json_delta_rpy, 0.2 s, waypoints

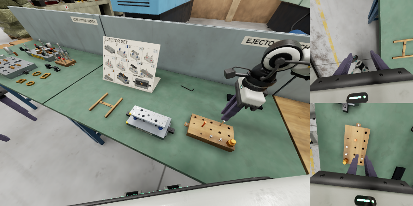R 366 -344 123, 1 1 -100, 86 -50 0, 23. L 376 441 171, 0 0 -100, 87 -50 0, 72. Base. Head -7 49. Camera 147 -10 496, 65 -8 -75, -12 -99 0

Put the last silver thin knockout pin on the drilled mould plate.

{"right": {"position": {"x": -4.0, "y": -17.8, "z": -12.2}, "rotation": {"roll": -0.6, "pitch": 0.2, "yaw": -0.1}}, "left": {"position": {"x": 0.3, "y": 0.2, "z": -0.2}, "rotation": {"roll": 0.1, "pitch": 0.0, "yaw": 0.0}}, "base": {"forward": -0.2, "left": 0.1, "turn_left": 0.0}}
